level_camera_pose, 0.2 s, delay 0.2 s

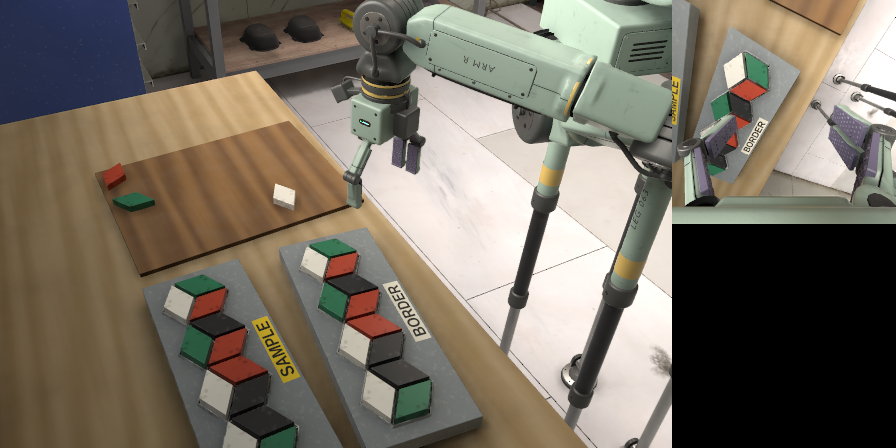R 63 555 775, 0 100 0, 65 0 76, 109. Camera 712, 0 63 78, 100 0 0
R516639444500600500565500576109

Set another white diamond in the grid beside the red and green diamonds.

done
